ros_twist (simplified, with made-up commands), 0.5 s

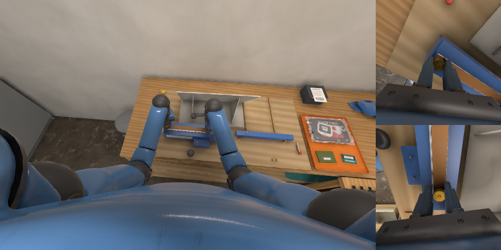R 496 -75 908, 0 -1 -100, 98 18 0, 27. L 498 161 908, 0 0 -100, 41 -91 0, 23. Base. Camera 94 6 1711, 46 4 -89, 9 -100 0

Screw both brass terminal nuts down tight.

right_twist: {linear: {x: 0.017, y: -0.005, z: 0.000}, angular: {x: 0.00, y: 0.00, z: -1.62}}
right_gripper: {position: 0.019}
left_twist: {linear: {x: -0.001, y: 0.001, z: 0.000}, angular: {x: 0.00, y: 0.00, z: -0.27}}
left_gripper: {position: 0.038}
cmd_vel: {linear: {x: 0.000, y: 0.000}, angular: {z: 0.000}}
